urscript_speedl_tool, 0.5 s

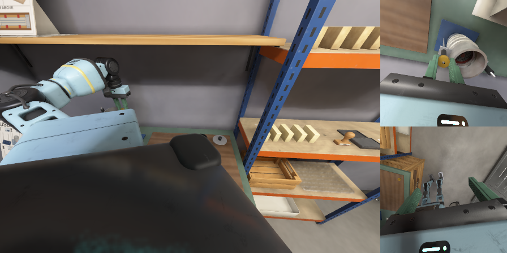R 458 114 -152, 1 100 0, 44 -1 -90, 110. L -354 339 585, 0 100 0, -100 0 8, 25. Base. Head 64 38. Camera 598, 0 62 79, 100 0 0

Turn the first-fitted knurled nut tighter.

speedl(in_tool([0.000, 0.000, 0.000, 0.00, 0.00, 0.00]), a=5) # right
rq_move(0) # right
speedl(in_tool([0.000, 0.000, 0.001, 0.00, 0.00, -0.01]), a=5) # left
rq_move(163) # left
set_base([0.000, 0.000, 0.000])
set_head([0.00, 0.00])
